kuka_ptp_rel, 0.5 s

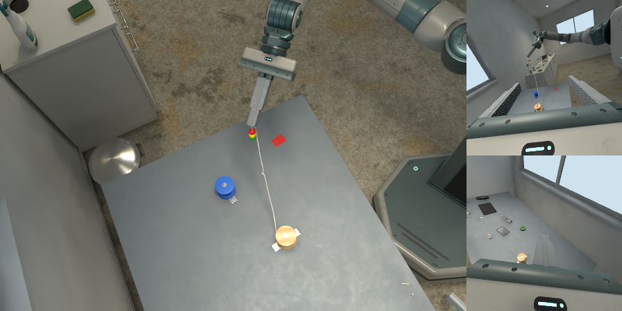R joints 73 99 -52 115 -79 49 0, 560 -528 1294, 81 26 -52, 31 -95 1, 0. L joints 43 23 -11 105 -64 84 -48, 542 67 1239, -18 -98 -7, -97 19 -16, 128. Torso joints 772. Camera 929 -123 2305, -24 -34 -91, -65 75 -11

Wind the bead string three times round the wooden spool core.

R: PTP_REL {A1 2.33, A2 3.75, A3 -1.50, A4 10.75, A5 13.20, A6 0.93, A7 -10.75}
L: PTP_REL {A1 0.06, A2 -0.04, A3 -0.05, A4 -0.15, A5 -0.03, A6 0.03, A7 -0.04}
